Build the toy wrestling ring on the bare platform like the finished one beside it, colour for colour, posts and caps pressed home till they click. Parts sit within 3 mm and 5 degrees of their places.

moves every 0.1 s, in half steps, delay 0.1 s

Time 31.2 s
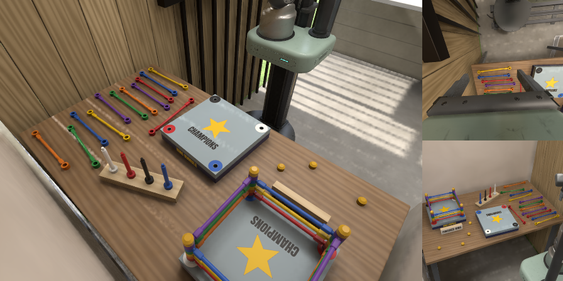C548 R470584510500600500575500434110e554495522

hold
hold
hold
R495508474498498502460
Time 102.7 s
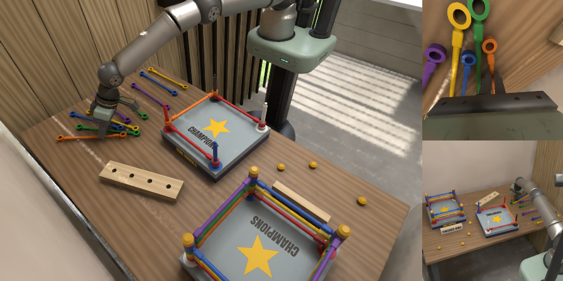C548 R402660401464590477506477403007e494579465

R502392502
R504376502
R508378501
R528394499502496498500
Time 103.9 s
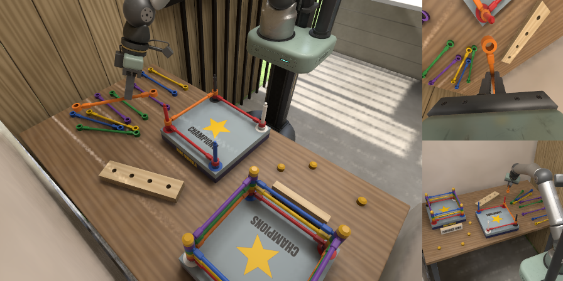C548 R441616397471591471527479406007e519527471

R625498482500478498500
R623498484500478498500
R623498484500480498500
R623498484500480500500
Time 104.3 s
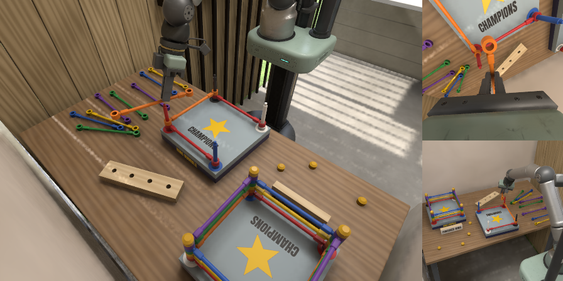C548 R469615393477591466542478412007e531517474

R625498484500478500500
R625498482500478500500
R623498482498480500500
R623496482498480500500
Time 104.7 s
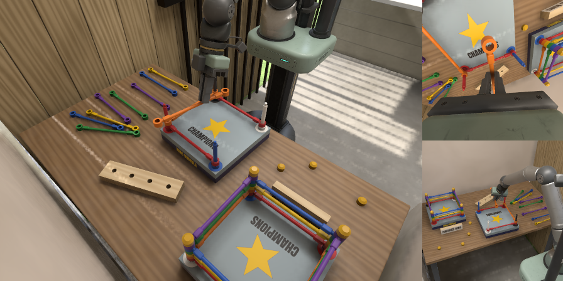C548 R496615390482591463556478420007e542511477

R619498485498480500500
R597506487498484500500
R567514490498488500500
R534528494
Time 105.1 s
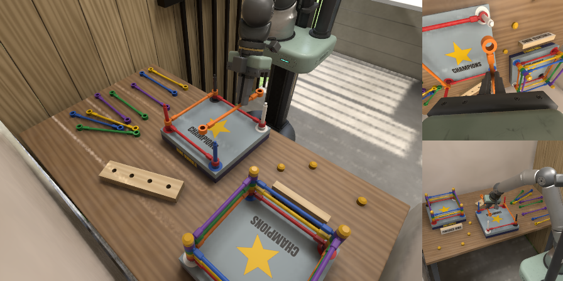C548 R521615387487590459567477429007e552507479

R510536499
R500526500
hold
hold
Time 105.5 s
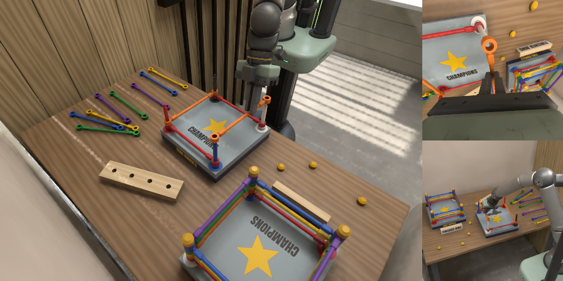C548 R526621386488590459568477431007e552509476

hold
R500508502500498500500
R500518502
R500522500
R500522498
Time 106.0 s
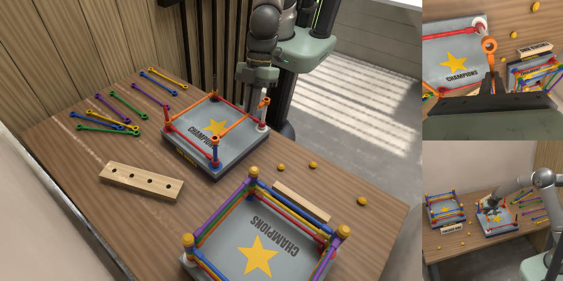C548 R526623386489590459569477431007e551510475

R500536500
R500552500
R500560500
R500560500
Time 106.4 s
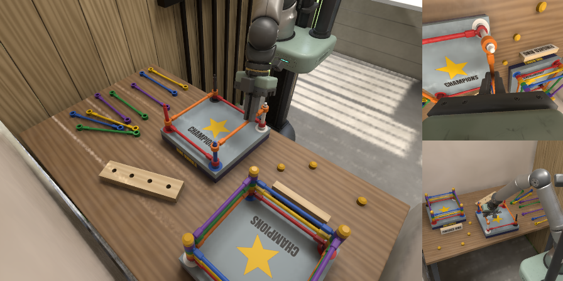C548 R526631386489590458569477431007e550513470

R500548500
R500532502
R500516502
hold
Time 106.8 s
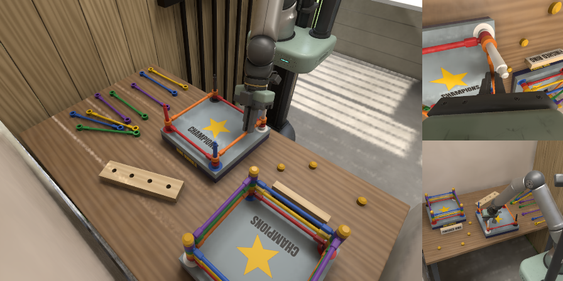C548 R526642386489590458569477431007e548518464

hold
R500498500500500500512
hold
hold
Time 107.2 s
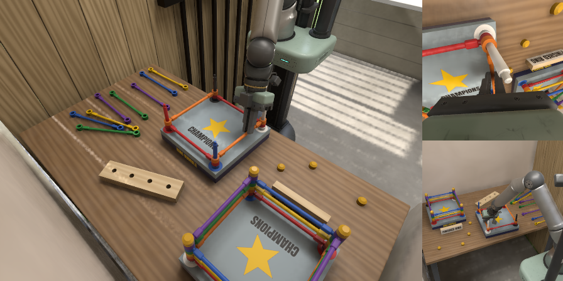C548 R526642386489590458569477431009e548518464

hold
R500496500
R500472500
R500444500
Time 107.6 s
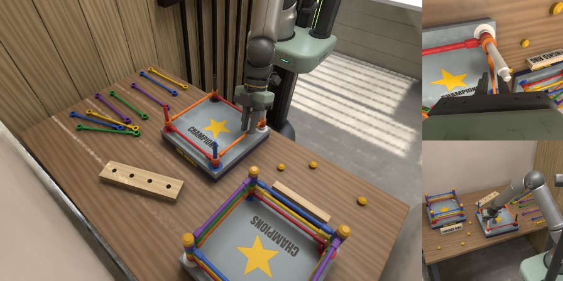C548 R526641386489590459569477431019e548518464

R498418502
R493406509502504498504
R475418533503512494500
R456446557505522489500
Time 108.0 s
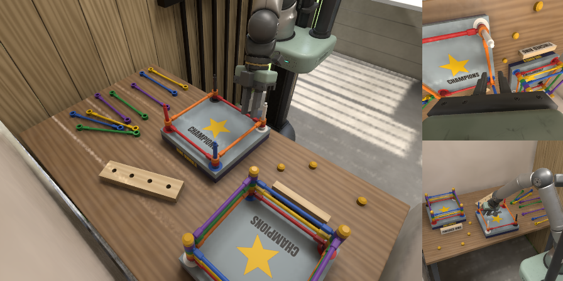C548 R524623388489591459567477429023e551510474

R437478583506532483500
R427500601508540481500
R421510607510542481500
R421510607510542481500
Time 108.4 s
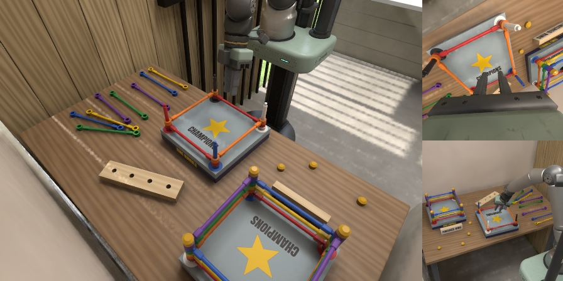C548 R510619407490594467543474414023e548505486

R419510608510544483500
R420510610512544485500
R421510607513542487500
R421510607511544487500
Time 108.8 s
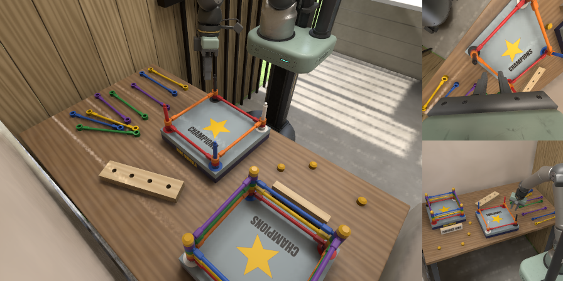C548 R492621431494597477509478403023e542503493

R421508607511544487500
R420508610513544489500
R419508608513544491500e463510508
R421510607513544492500e458514507
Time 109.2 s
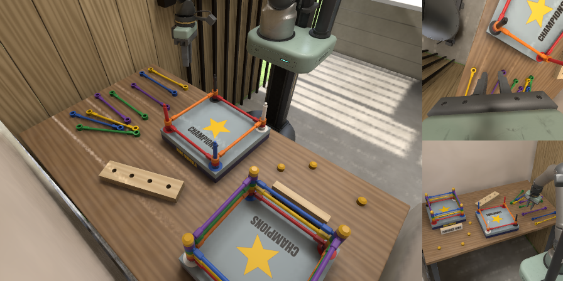C548 R475623455497599487474487404023e536504496

R421514607513544494500
R425522603513544494500
R437548585511536495500
R455578561508524497500
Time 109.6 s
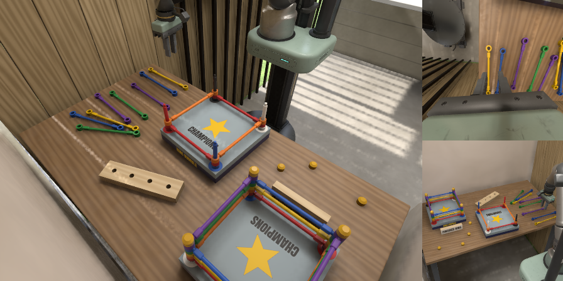C548 R460626475499600496447496415023e526508496

R475606533504512500500
R493616511502504502500
R500598500
R502568500
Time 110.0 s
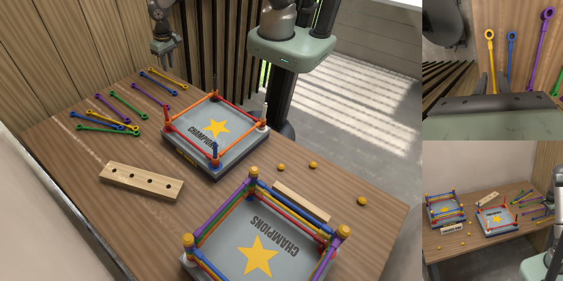C548 R453650484500600500437500422023e511520492

R502536500
hold
hold
hold
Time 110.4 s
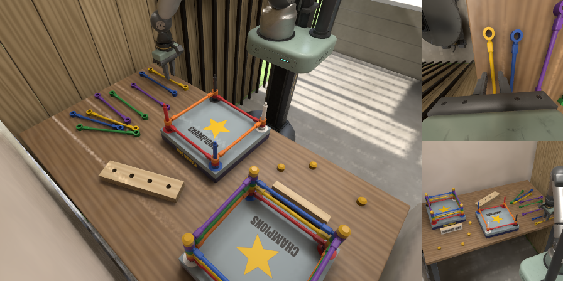C548 R453657484500600500437500422023e506525490

R500512498
R500524498
R500528500
R500524500
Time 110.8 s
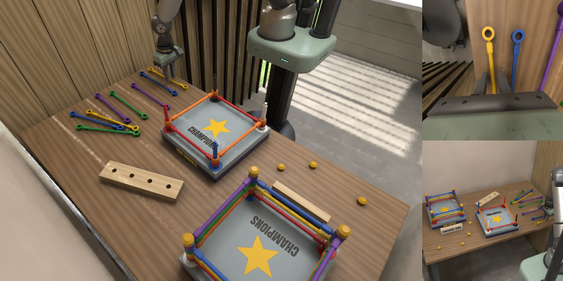C548 R453660484500600500437500422023e505527490

R500514500
hold
hold
R500500498500502500476
hold
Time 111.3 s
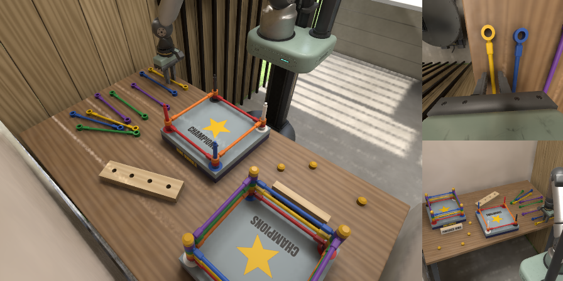C548 R453663484500600500437500422023e503529489

R500500500
hold
hold
hold
R500472500
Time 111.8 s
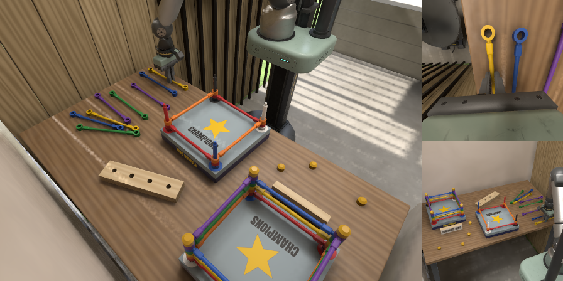C548 R453663484500600500436500423007e503529489

R500442500
R502410500
R500386500
R502374498
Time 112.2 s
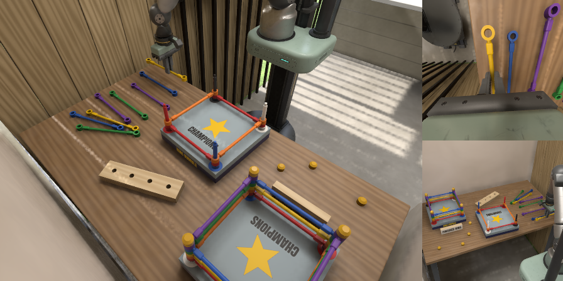C548 R453648484500600500437500423007e510522491

R506376495
R522394479
R542414457
R563448435500502498500
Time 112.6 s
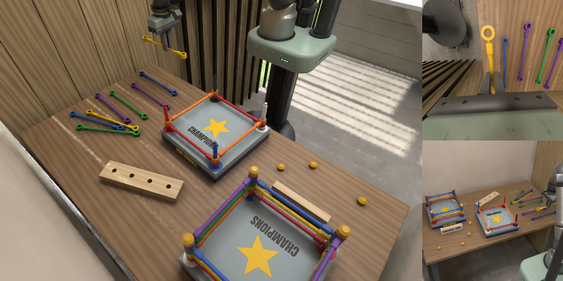C548 R457622481500600500436500423007e525509495

R581476418500504498500
R587492412500504500500
R589498410500504500500
R589498412500504500500
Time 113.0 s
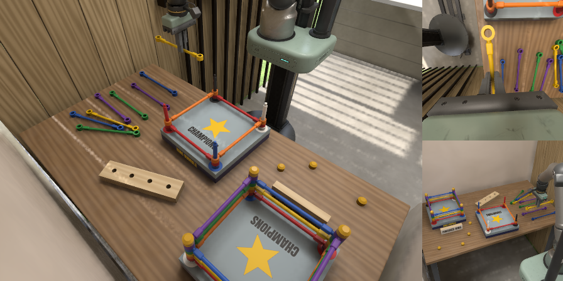C548 R475617463500600500434500425007e538504494

R591498409500504500500
R591498411500504500500
R587498412500504500500
R589496410500504498500
